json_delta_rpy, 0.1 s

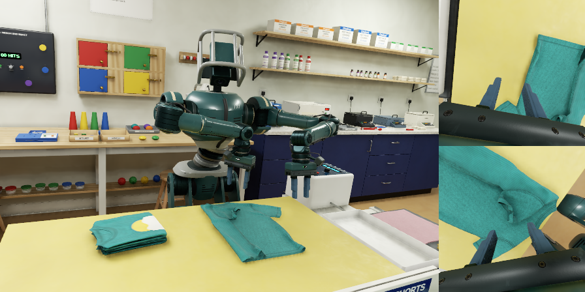R 317 4 938, -1 -1 -100, -74 -67 1, 58. L 477 189 942, 21 0 -98, -1 -100 0, 40. Base. Camera 1376 -528 1368, -90 37 -23, 37 93 8

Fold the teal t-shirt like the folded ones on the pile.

{"right": {"position": {"x": 0.1, "y": 8.7, "z": 4.0}, "rotation": {"roll": 0.0, "pitch": 0.0, "yaw": 3.8}, "grip": 0.50}, "left": {"position": {"x": 13.6, "y": -5.6, "z": -1.8}, "rotation": {"roll": 0.1, "pitch": -1.2, "yaw": -0.5}}}
